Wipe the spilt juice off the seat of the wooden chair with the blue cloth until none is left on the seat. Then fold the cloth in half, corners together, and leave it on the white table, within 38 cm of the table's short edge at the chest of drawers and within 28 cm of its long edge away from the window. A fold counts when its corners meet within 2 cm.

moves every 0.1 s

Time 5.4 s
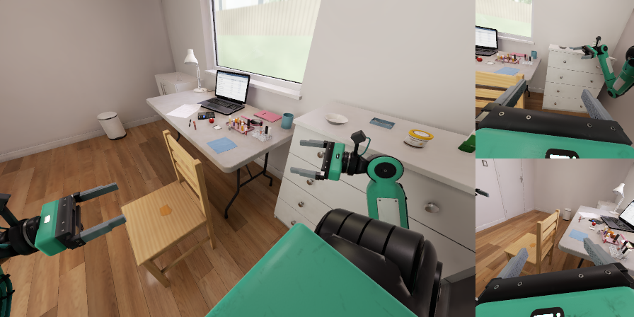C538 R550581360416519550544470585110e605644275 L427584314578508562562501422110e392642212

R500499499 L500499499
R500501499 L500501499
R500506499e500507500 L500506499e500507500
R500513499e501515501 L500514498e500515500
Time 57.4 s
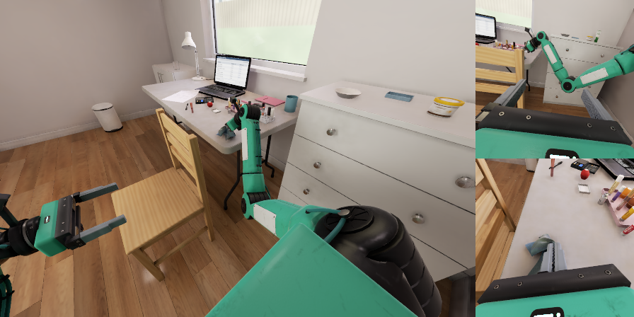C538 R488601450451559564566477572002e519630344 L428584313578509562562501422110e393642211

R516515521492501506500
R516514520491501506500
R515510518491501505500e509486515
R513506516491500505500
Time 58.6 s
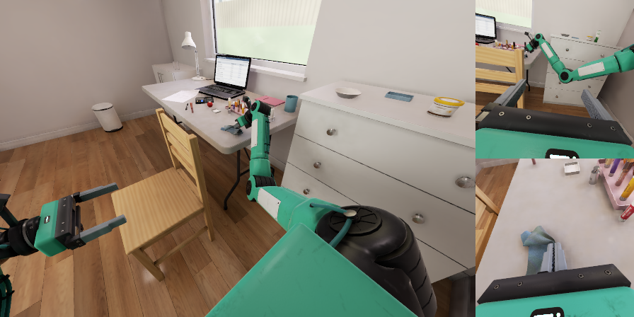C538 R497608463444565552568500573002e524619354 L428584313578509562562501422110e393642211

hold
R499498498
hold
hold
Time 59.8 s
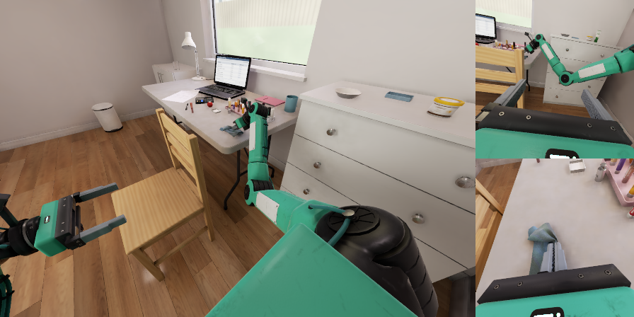C538 R494608459445565552568499573002e522622351 L428584313578509562562501422110e393642211

hold
hold
R500499499500500501511
hold
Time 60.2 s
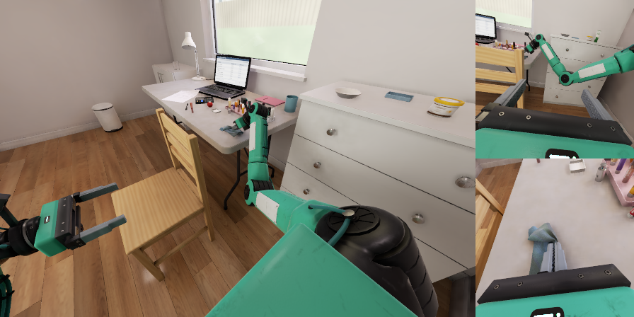C538 R494609459444564552568500573012e522622351 L428584313578509562562501422110e393642211

hold
R500498499
R500497499500500500505
R501494498
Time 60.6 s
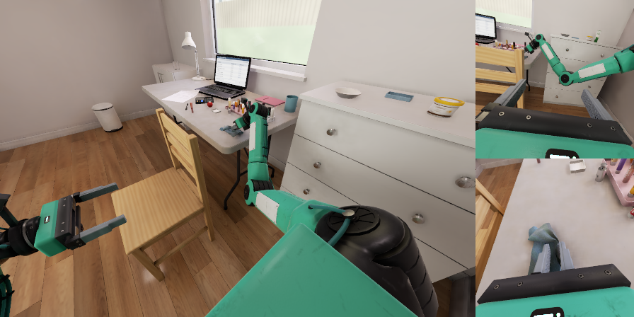C538 R494608459444564552568500573018e522622351 L428584313578509562562501422110e393642211

R503488496
R505478494
R511473486500500500513
R521473475
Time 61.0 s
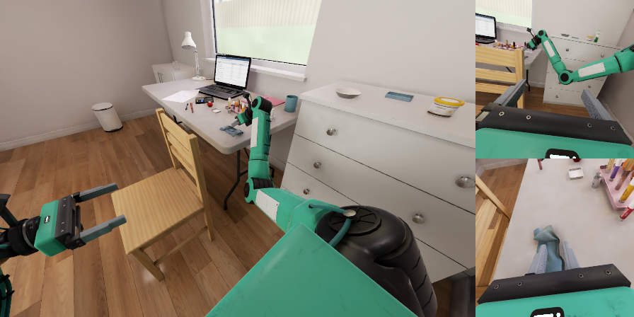C538 R498600455444564552568500573031e522620352 L428584313578509562562501422110e393642211

R528478466501500501513e510511495
R531480462e512514493
R531483462501499501511
R528484465
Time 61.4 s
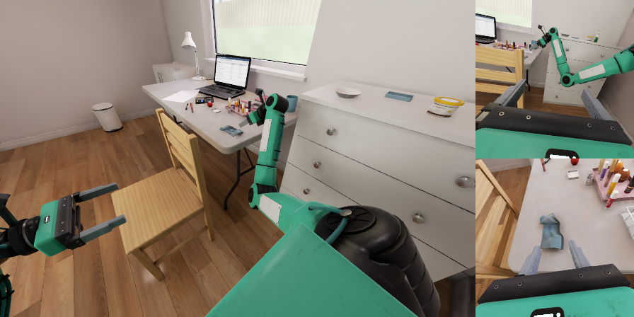C538 R511592440443562553568500573055e526625350 L428584313578509562562501422110e392642211

R523487470500500501505
R518490478
R511494486
R505497494500499500500
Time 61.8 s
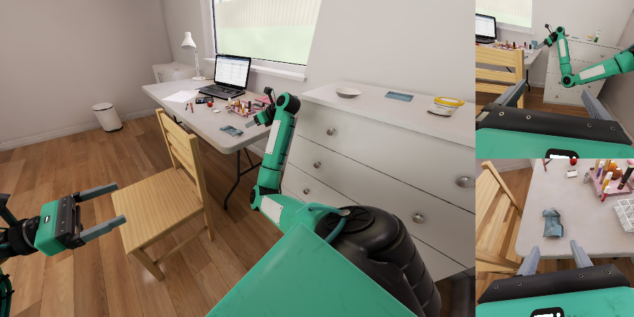C538 R517588432442562554568500573060e527627349 L428584313578509562562501422110e392642212

hold
hold
hold
R490501504500500499491
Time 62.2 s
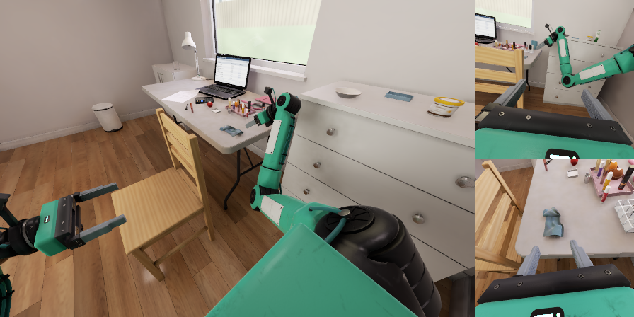C538 R517589432442562553568500573060e528627349 L428584313578509562562501422110e392642212

R479504511500500499476
R468508519
R461510524499500500482e487495500
R456511526499500499500
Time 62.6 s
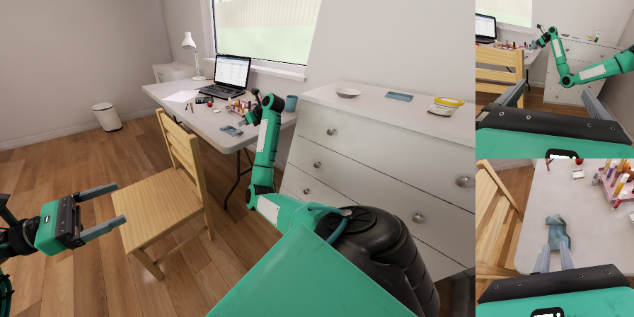C538 R502593441443563552568501574019e523626349 L428584313578509562562501422110e392642211

R454511527500501499488
R455511526500501499500
R459511524500500499495
R469514519
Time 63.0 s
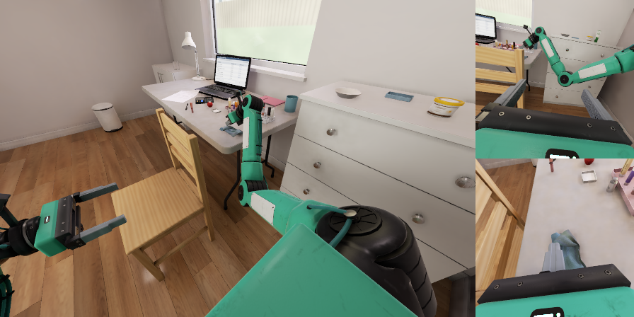C538 R484598452444565551568500574000e516621350 L428584313578509562562501422110e393642211

R480517514
R489520511
R494520510
R498514512
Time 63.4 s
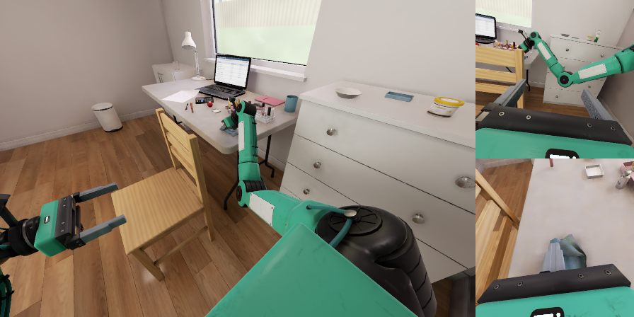C538 R480606457444565552568500574000e514620349 L428584313578509562562501422110e393642211

R500506514
R503500515
R504499515
R505500515
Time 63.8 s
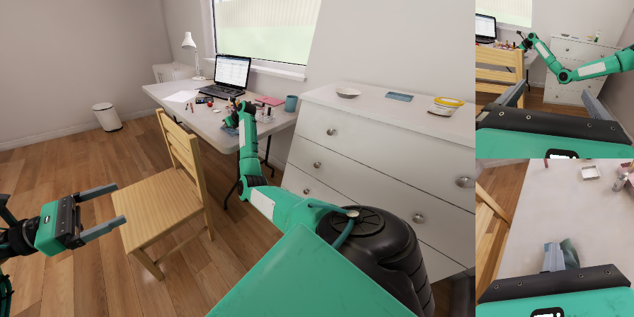C538 R480608463444565552568500574000e516617353 L428584313578509562562501422110e393642211

R506499514
R506494511
R506488508500500500510e506489509
R508481500500500500506e506493506
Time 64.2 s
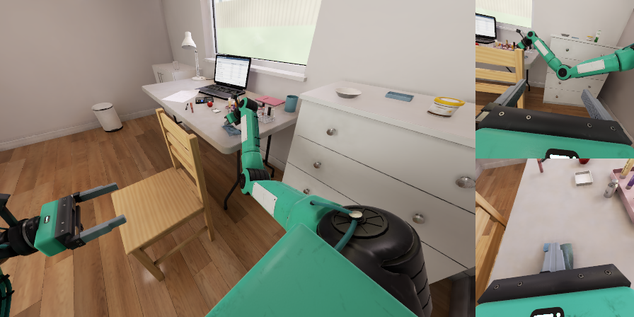C538 R483606468444565552568500574000e518612356 L428584313578509562562501422110e393642211

R513477489501500501511
R522480476502500502500
R530488464502500503510
R535493459503500503500
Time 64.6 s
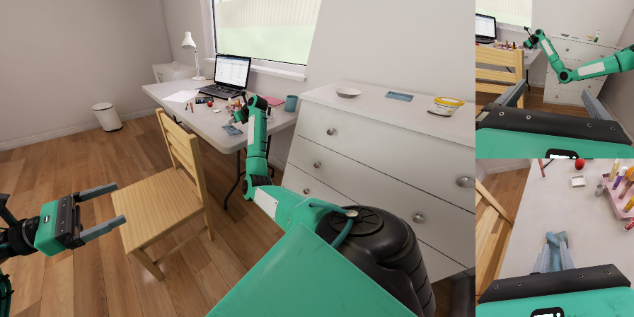C538 R493598458442561554568500573020e520618354 L428584313578509562562501422110e392642211

R536494457503500503509
R536494457502500503500e513527481
R536494457502500503508
R534494460502499503500
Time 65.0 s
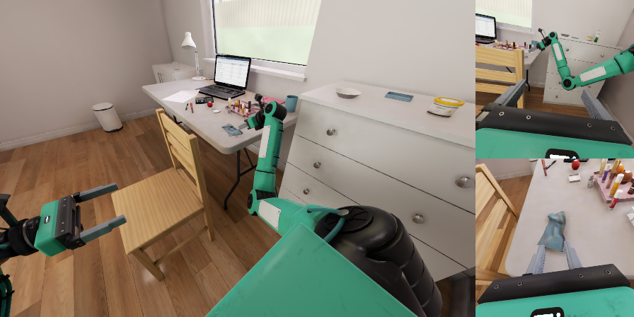C538 R509596440440556557568500573037e525630346 L428584313578509562562501422110e392642211

R531495463502499503503
R525495470502500502500
R517496479501500501500
R508498489
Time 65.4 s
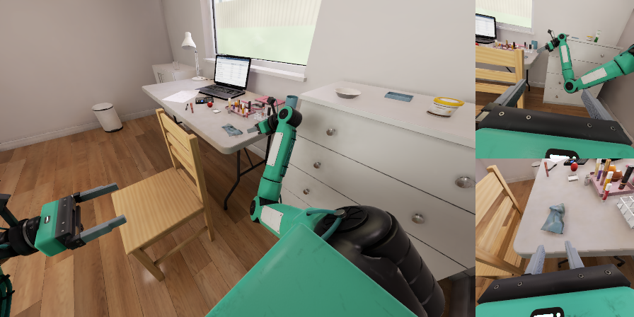C538 R517595430438553558568500573040e527635341 L428585314578509562562501422110e392642211

hold
hold
hold
R494500505499500499500
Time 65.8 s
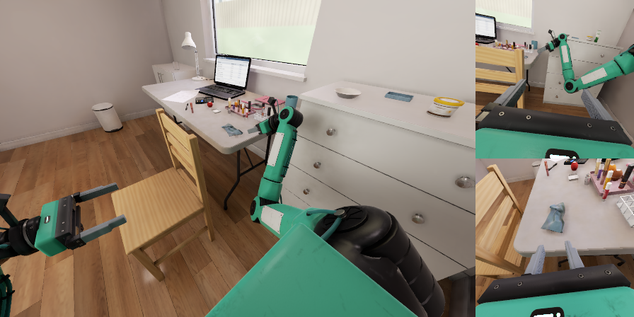C538 R518595430438554557568500573040e528635341 L428585314578509562562501422110e392642211

R487501512497500497505
R480503519496500495500
R475503524495500494505e498485514
R470503528494500493500
